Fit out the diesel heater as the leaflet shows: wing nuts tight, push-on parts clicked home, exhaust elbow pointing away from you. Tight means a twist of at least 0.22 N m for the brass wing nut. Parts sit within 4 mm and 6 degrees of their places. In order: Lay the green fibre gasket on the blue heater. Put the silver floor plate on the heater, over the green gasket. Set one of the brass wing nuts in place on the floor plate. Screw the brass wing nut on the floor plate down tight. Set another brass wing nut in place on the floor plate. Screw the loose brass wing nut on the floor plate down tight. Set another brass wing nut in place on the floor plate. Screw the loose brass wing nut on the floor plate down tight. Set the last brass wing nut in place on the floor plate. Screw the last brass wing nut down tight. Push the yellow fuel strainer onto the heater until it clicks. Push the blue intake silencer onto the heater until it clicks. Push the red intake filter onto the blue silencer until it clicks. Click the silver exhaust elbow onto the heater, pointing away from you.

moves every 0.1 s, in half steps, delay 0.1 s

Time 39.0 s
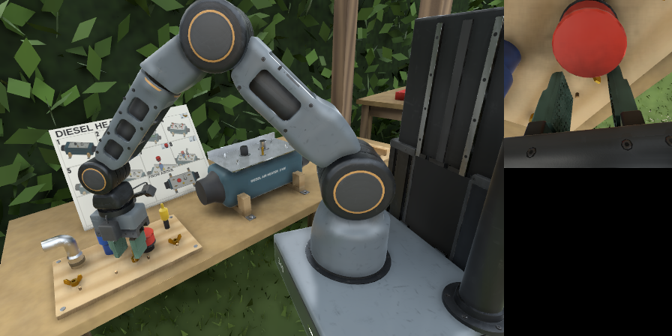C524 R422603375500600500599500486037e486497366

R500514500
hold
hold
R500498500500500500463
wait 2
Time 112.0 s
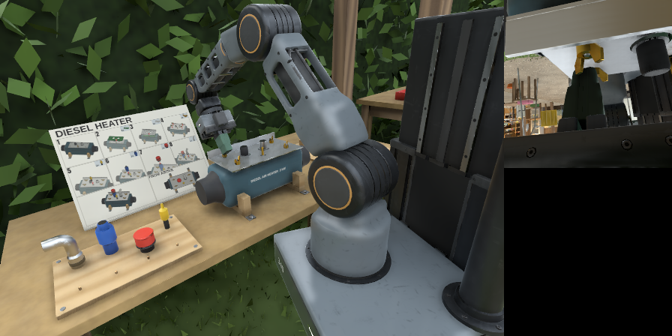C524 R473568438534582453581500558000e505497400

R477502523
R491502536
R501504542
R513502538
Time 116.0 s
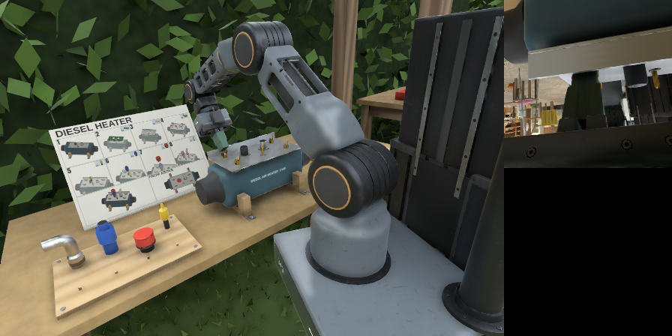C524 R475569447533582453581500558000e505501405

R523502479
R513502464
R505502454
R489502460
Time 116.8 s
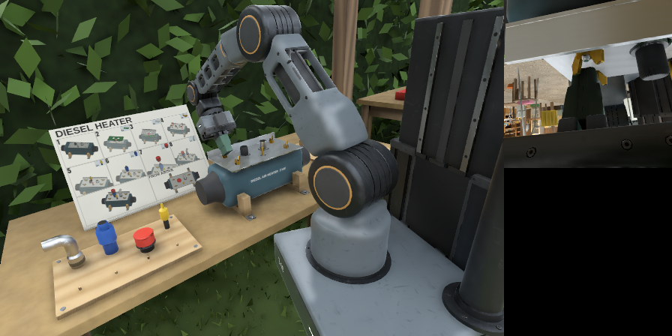C524 R473569438534582453581500558000e505497400

R477502523
R491502534
R499502540
R501492530
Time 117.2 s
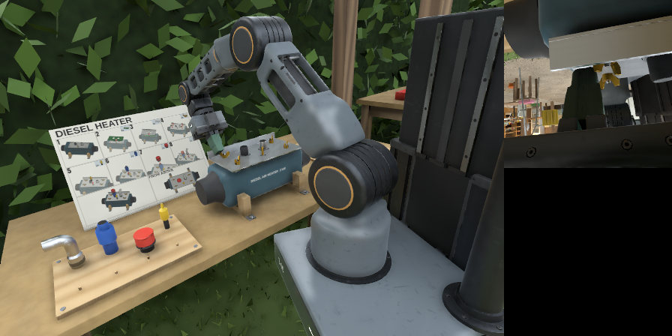C524 R469569443534582453581500558000e502502404

R502482512504502502514
R504488502518502511500
R508500500533502523500
R510508500545502531500
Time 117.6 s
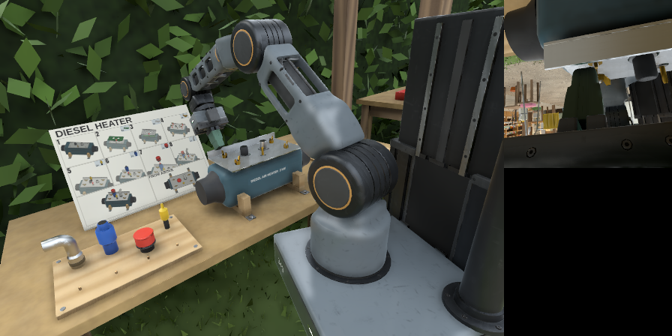C524 R470567445528587460582500557004e506497400

R510508500551504534500
R508506500549504535500
R508504502543504529500
R504502502527502517500
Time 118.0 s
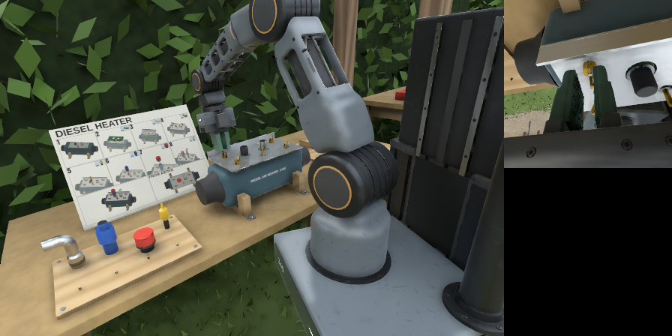C524 R472569445505600492583500555014e517485386

hold
hold
hold
R500508498
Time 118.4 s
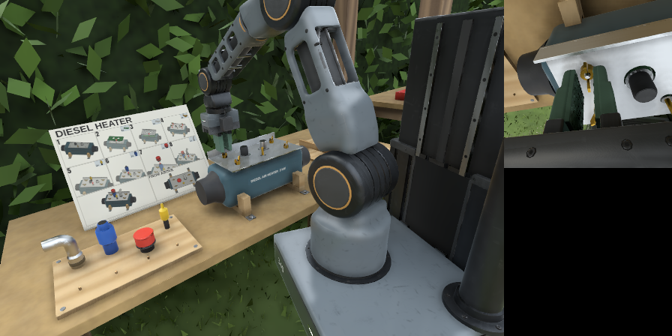C524 R472569445500600500584500555014e519484384

R498514498500502500496
R498516500500506500500
R500512500500512500500
R500506500500532500500
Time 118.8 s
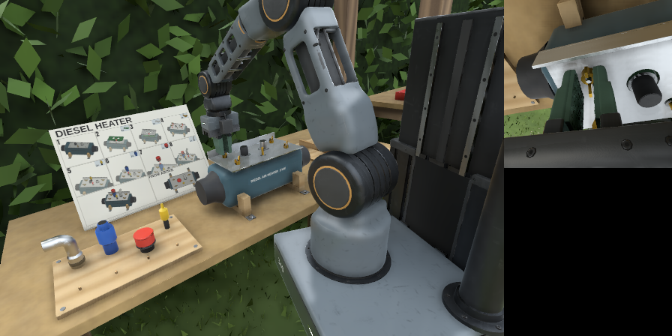C524 R472572445500600500585500552011e518484385

R500500500500554500500
R500500500500566500500
R500500500500566500500
R500500500500564500497
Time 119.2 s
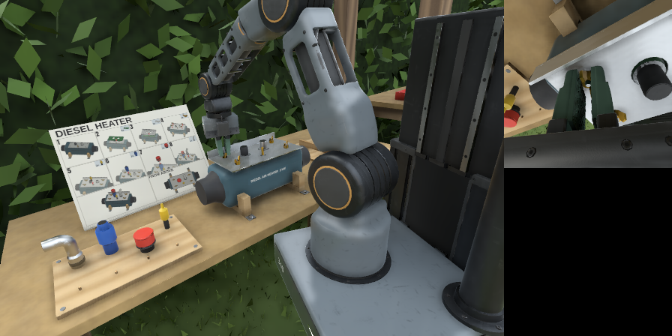C524 R472572445500600500599500516011e518485385

R500500500500562500500
R500500500500560500504
R500500500500560500500
R498500500500562500500
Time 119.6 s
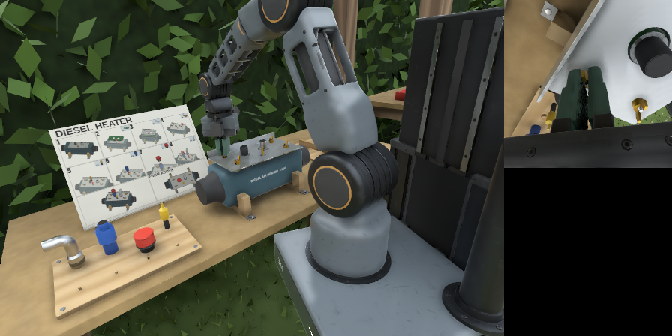C524 R472572445500600500596500472007e518485385

R498500500500558500500
R498500500500544500500
R498500500500530500500
R500500500500492500500
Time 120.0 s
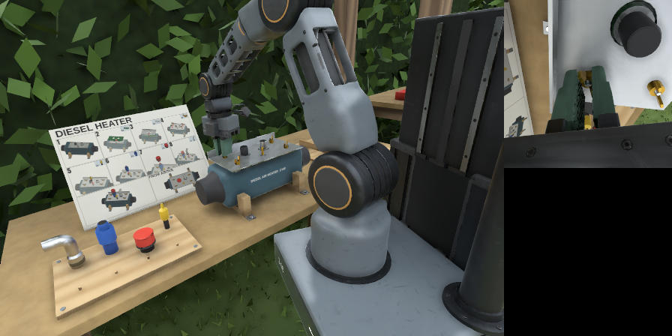C524 R472572445500600500580499440012e518485386

hold
hold
hold
hold
R500500500500488500515
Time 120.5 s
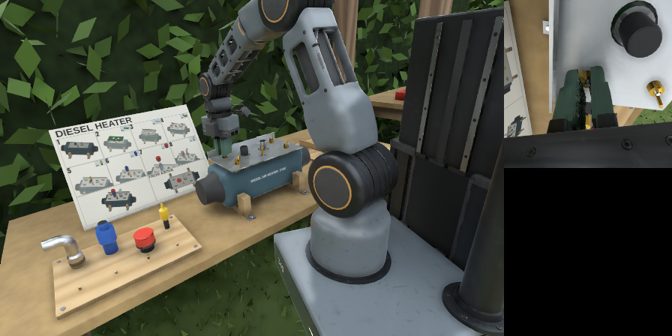C524 R472572445500600500584499445010e518485385

R500498500500476500500
R500492500500482500500
R498484498500492500500
R492474492500496500500
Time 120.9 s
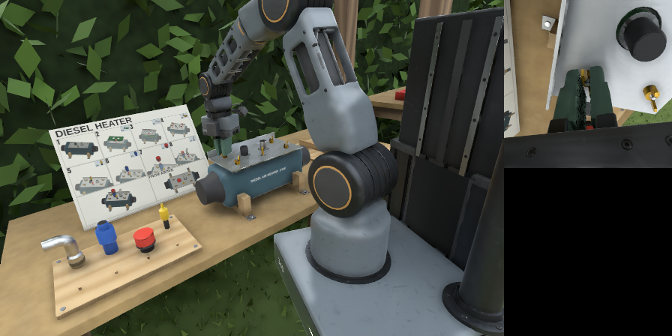C524 R472571445500600500589499455014e518484385

R481470483500494500500
R463480463500488500500
R446496448500484500500
R432514432500480500500
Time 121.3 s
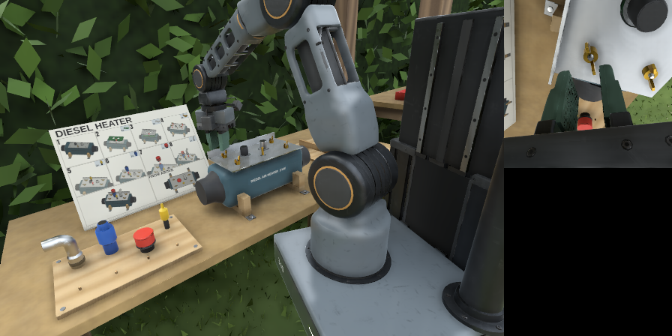C524 R466566440500600500592500461025e517483381

R424526422500476500513
R417532416500474500500
R417534416500474502500
R420536420500476502500
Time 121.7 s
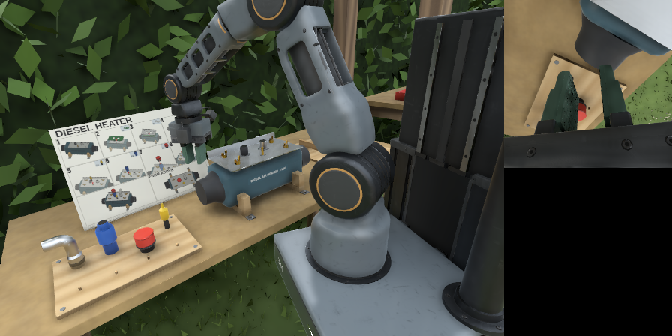C524 R450572423501600500597499478025e510485378

R426536426498478500500
R438538438498480500500
R455540453500482502500
R471532473500488502500
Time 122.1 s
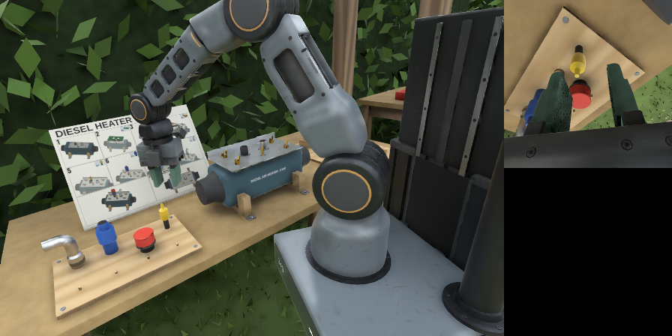C524 R436580409501600500600499494038e501489377

R486522488
R496510496500498500500
R500504498
hold
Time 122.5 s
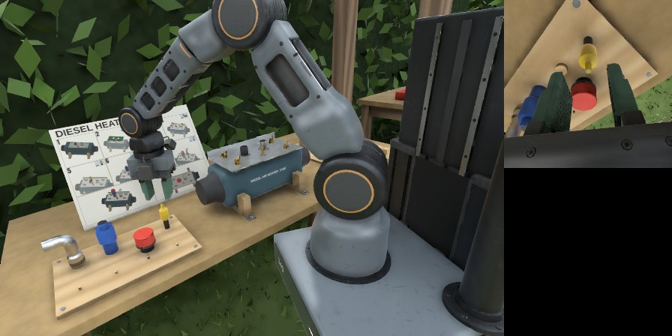C524 R433583406500600500600500498038e499490377

hold
R500506502
R500514500
R500528500
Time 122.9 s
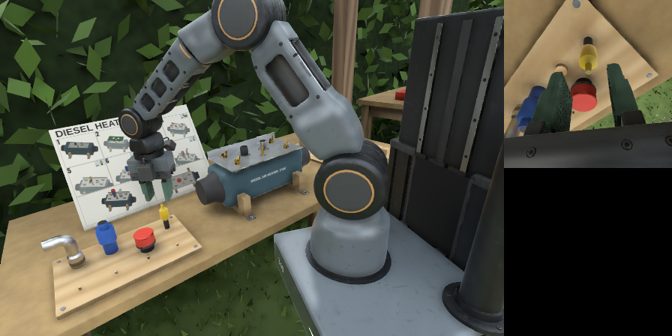C524 R433585406500600500600500498038e498490377

R500538500
R500546500
R500546500
R500540500498500502500
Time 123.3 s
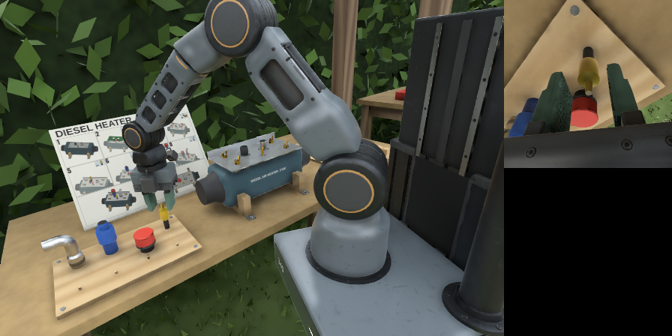C524 R433594406501600500600499498038e494493379

R500534500
R502522500500500500500
R500512500
hold
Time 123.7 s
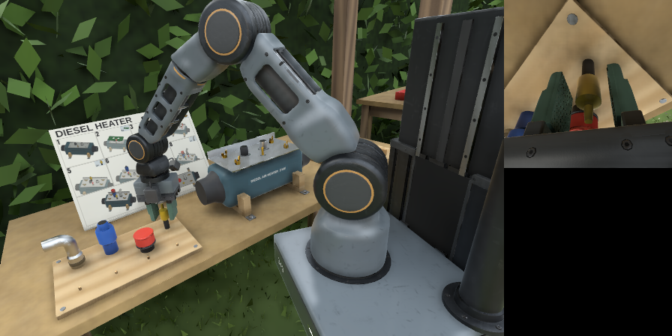C524 R433599406500600500600500498038e492495380

hold
R500500500500500500462
hold
hold
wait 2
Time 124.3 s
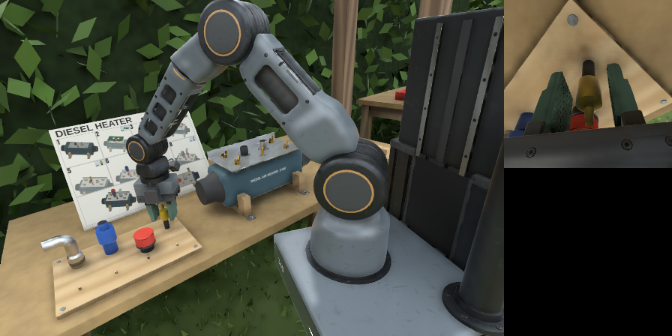C524 R433599406500600500600500498030e492495380

hold
hold
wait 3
R500490500
R502476500
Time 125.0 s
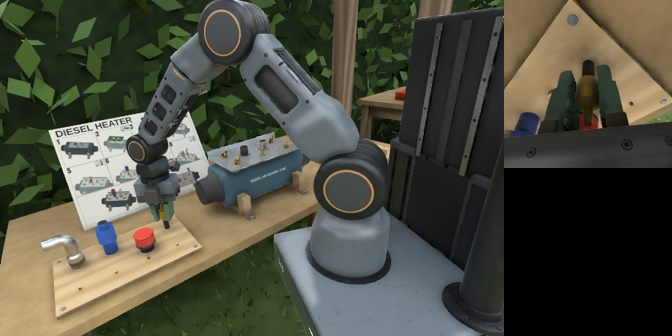C524 R433599406500600500600500498021e492495380

R506452502500502500500
R512430508500504500500
R527410517500506500500
R545402527500508500500
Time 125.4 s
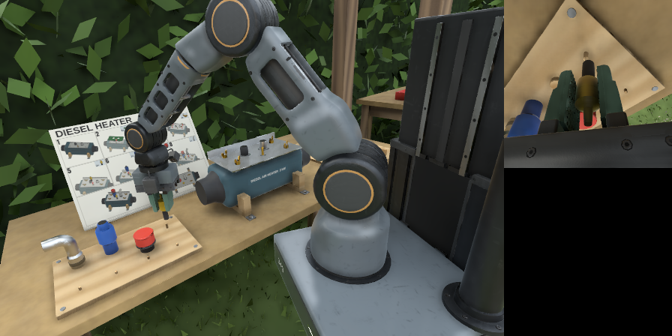C524 R435588408500600500600500496021e500489378

R567406538500510500500
R583418547500510500500
R596434555500510498500
R604444559500510498500
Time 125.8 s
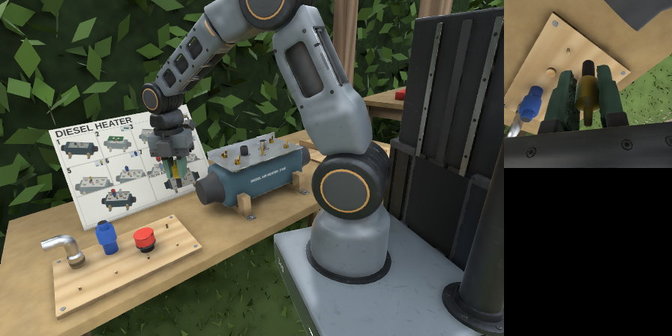C524 R450569416499600500599501489021e516482374

R608452561500510498500
R610456561500510498500
R608460563500510498500
R608462563500510498500
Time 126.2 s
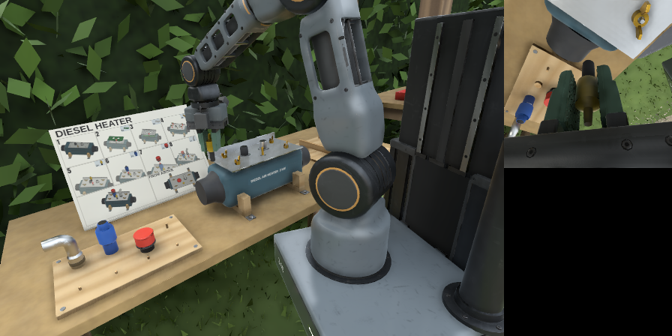C524 R472559428499600499598501482021e528479371

R608468561500510498500
R602478559502510498500
R583500547502508498500
R563520536500506500500
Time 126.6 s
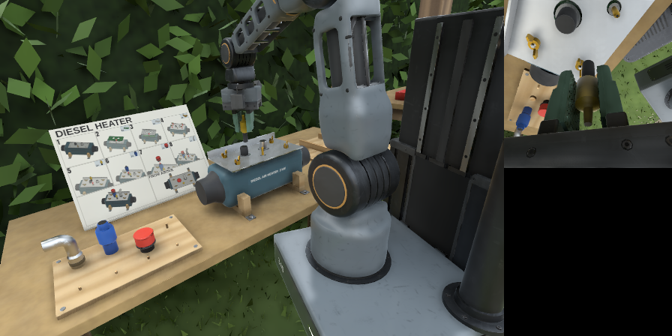C524 R494553440500600500597500475021e532478370

R537528521500504500500
R516524512
hold
hold
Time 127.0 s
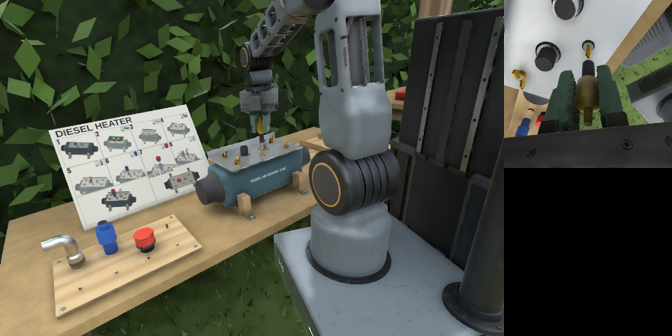C524 R501557444500600500596500472021e532479372

R500500500
hold
R500502500
R498506500
R498510498
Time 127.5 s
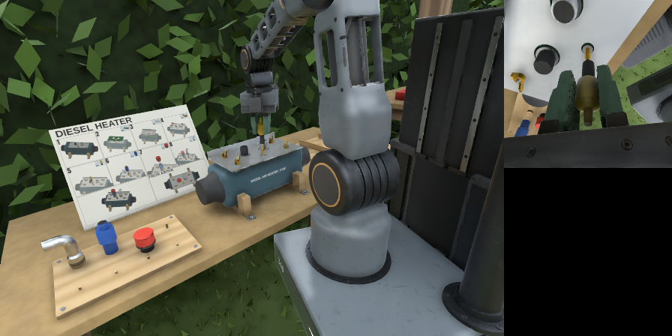C524 R501558444500600500596500472021e532479372

R498510498
R500510500
R500512500
R500512500
